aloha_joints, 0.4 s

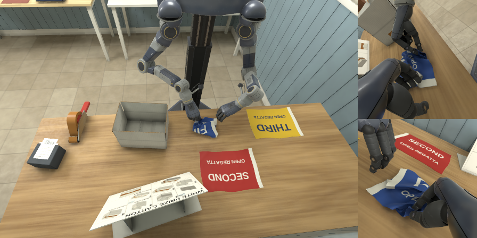R joints 88 28 -129 109 11 -47 43, 386 -41 832, 0 34 -94, 98 20 7, 0, tips 15 39 125, 16 53 126, 7 45 63, -10 43 56, -22 41 51. L joints 55 22 -66 99 55 -91 -62, 395 110 867, 0 0 -100, -12 99 0, 39, tips 15 -19 124, 21 -74 126, 4 -73 125, -12 -73 122, -28 -74 109. Torso joints 630. Base. Camera 973 -227 1745, -54 6 -84, 5 100 3
[0.957, 0.387, -1.147, 1.721, 0.958, -1.584, -1.086, 0.40, 0.015, -0.019, 0.124, 0.021, -0.074, 0.126, 0.004, -0.073, 0.125, -0.012, -0.073, 0.122, -0.028, -0.074, 0.109, 1.539, 0.496, -2.250, 1.911, 0.200, -0.814, 0.748, 0.00, 0.015, 0.039, 0.125, 0.016, 0.053, 0.126, 0.007, 0.045, 0.063, -0.010, 0.043, 0.056, -0.022, 0.041, 0.051, 0.630, 0.000, 0.000, 0.000]

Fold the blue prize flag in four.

[0.906, 0.376, -1.167, 1.707, 0.942, -1.555, -1.085, 0.36, 0.015, -0.020, 0.124, 0.021, -0.073, 0.125, 0.004, -0.072, 0.125, -0.012, -0.072, 0.122, -0.028, -0.075, 0.109, 1.539, 0.496, -2.250, 1.910, 0.200, -0.814, 0.748, 0.00, 0.016, 0.057, 0.119, 0.019, 0.036, 0.119, 0.007, 0.045, 0.063, -0.010, 0.043, 0.056, -0.021, 0.041, 0.052, 0.630, 0.000, 0.000, 0.000]
